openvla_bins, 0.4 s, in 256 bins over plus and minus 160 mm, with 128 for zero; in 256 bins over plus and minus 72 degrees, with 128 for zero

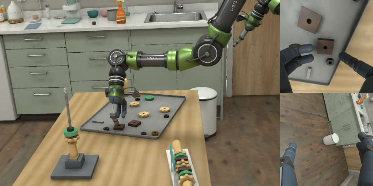R 482 -310 1978, -42 28 86, 15 -92 37, 126, tips 0 -75 146, 12 74 147, -12 74 147. L -83 110 1537, 5 93 35, -20 35 -91, 48, tips 0 33 130, 12 -32 131, -12 -32 131. Base. Camera 675, -6 -93 -35

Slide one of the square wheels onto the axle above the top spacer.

128 128 128 128 128 128 255 128 128 128 128 128 128 128 128 128 128 128 128 128 128 128 97 128 128 128 128 128 128 128 128 128 128 128 128
